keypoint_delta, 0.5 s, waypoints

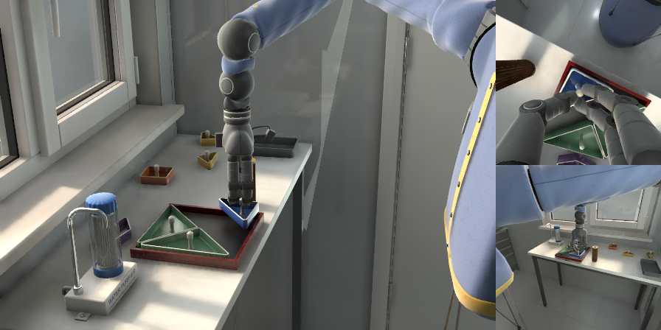R -33 667 1465, -1 100 -6, 13 -6 -99, 0, tips 0 -12 176, 15 15 178, -15 4 175. Base. Camera 746, -1 37 93, 100 2 0

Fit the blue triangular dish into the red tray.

R497512501500500497502500498t500507496i500489496m500500500 B500500500
